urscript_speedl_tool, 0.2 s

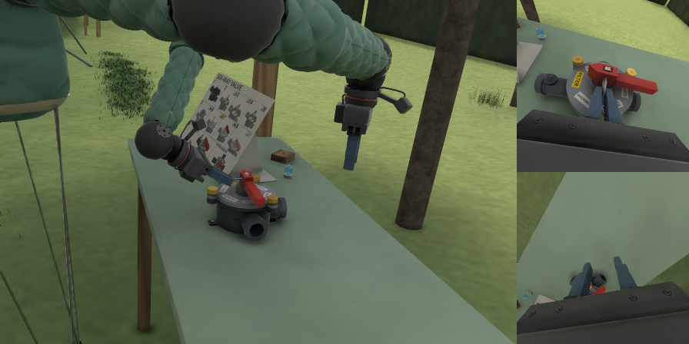R 221 332 976, 0 100 0, -29 0 -96, 40. L -35 474 1163, 82 50 28, 32 0 -95, 6. Base. Camera 596, 3 36 93, 100 -9 0

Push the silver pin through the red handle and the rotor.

speedl(in_tool([0.000, 0.000, 0.000, 0.00, 0.00, 0.00]), a=5) # right
rq_move(163) # right
speedl(in_tool([0.023, -0.002, 0.038, 0.00, 0.00, 0.00]), a=5) # left
rq_move(255) # left
set_base([0.000, 0.000, 0.00])
